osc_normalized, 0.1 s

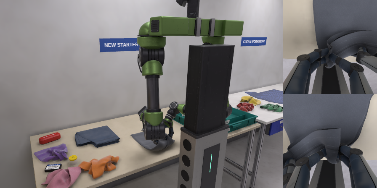R 272 -60 73, -11 8 -99, 0 -100 -8, 1, tips 0 -8 141, 12 9 144, -12 11 144. L 257 43 94, -11 -7 -99, 1 -100 7, 0, tips 0 6 140, 12 -10 144, -12 -10 144. Base. Camera -804 817 815, 82 -50 -28, -52 -86 0

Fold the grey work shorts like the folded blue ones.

[0.033, 0.004, 0.035, -0.001, -0.053, 0.000, 1.00, 0.000, 0.000, 0.000, 0.000, 0.000, 0.000, 0.000, 0.000, 0.000, 0.040, 0.000, 0.042, 0.001, -0.054, 0.000, 1.00, 0.000, 0.000, 0.000, 0.000, 0.000, 0.000, 0.000, 0.000, 0.000, 0.000, 0.000, 0.000]
